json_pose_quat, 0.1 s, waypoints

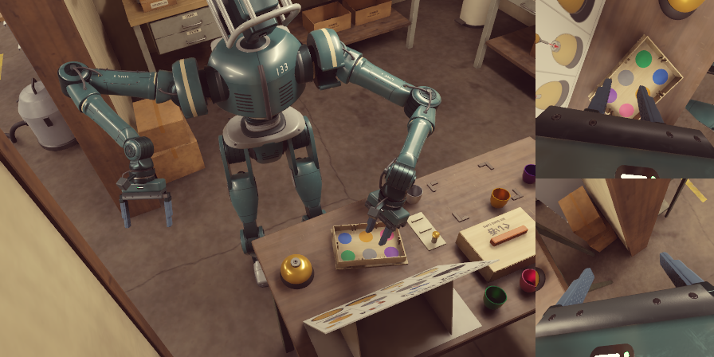R 382 -406 206, 56 -15 -82, -26 -97 1, 110. L 539 205 112, 10 -27 -96, -94 -35 0, 43. Base. Camera 1180 -122 1145, -67 6 -74, 21 97 -11
{"right": {"position": [0.382, -0.406, 0.206], "rotation": [0.043, 0.945, -0.122, 0.300], "gripper": 0.110}, "left": {"position": [0.539, 0.205, 0.112], "rotation": [0.084, 0.812, -0.564, 0.122], "gripper": 0.043}, "base": [0.000, 0.000, 0.000]}

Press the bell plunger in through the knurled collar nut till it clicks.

{"right": {"position": [0.381, -0.405, 0.206]}, "left": {"position": [0.541, 0.229, 0.111], "rotation": [0.079, 0.857, -0.490, 0.139]}}
